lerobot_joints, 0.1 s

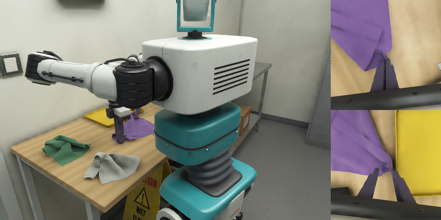R joints 86 20 -96 67 89 -82 -41, 565 -124 55, 0 0 -100, 100 -3 0, 40. L joints 93 23 -114 104 87 -67 -13, 411 77 14, 1 -1 -100, -100 5 -1, 2. Torso joints 404. Base. Camera -396 549 536, 68 -63 -38, -68 -73 -1
{"right_j1.pos": 86.0, "right_j2.pos": 19.9, "right_j3.pos": -95.8, "right_j4.pos": 66.8, "right_j5.pos": 89.3, "right_j6.pos": -81.8, "right_j7.pos": -40.8, "right_grip.pos": 31, "left_j1.pos": 93.2, "left_j2.pos": 23.5, "left_j3.pos": -113.5, "left_j4.pos": 103.6, "left_j5.pos": 87.3, "left_j6.pos": -67.3, "left_j7.pos": -12.7, "left_grip.pos": 1, "t1.pos": 404.0, "forward.pos": 0.0, "left.pos": 0.0, "turn_left.pos": 0.0}

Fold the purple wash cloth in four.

{"right_j1.pos": 88.4, "right_j2.pos": 20.2, "right_j3.pos": -94.3, "right_j4.pos": 68.4, "right_j5.pos": 90.3, "right_j6.pos": -84.7, "right_j7.pos": -42.3, "right_grip.pos": 31, "left_j1.pos": 93.0, "left_j2.pos": 23.4, "left_j3.pos": -113.7, "left_j4.pos": 103.5, "left_j5.pos": 87.2, "left_j6.pos": -67.2, "left_j7.pos": -12.7, "left_grip.pos": 1, "t1.pos": 403.8, "forward.pos": -0.1, "left.pos": 0.0, "turn_left.pos": 0.0}
